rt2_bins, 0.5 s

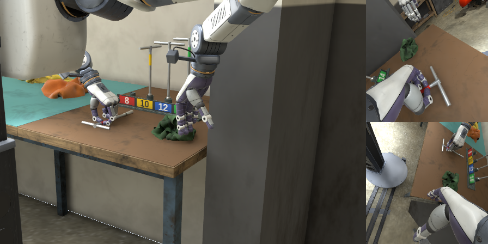R 286 -327 102, -13 -37 -92, 35 85 -39, 96, tips 15 -12 123, 21 106 124, 4 106 125, -13 107 122, -28 104 102. L 418 79 -1, -4 0 -100, -3 100 0, 0, tips 18 -36 105, 19 -54 108, 6 -43 68, -10 -40 60, -21 -40 55. Camera -650 -815 439, 83 47 -29, 50 -87 3

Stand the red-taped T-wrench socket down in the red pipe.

0 128 128 128 128 128 128 0 128 128 128 128 128 128 128 128 128 128 128 128 128 128 128 129 126 162 102 177 130 254 128 128 128 128 129 128 128 127 125 128 127 126 128 127 125
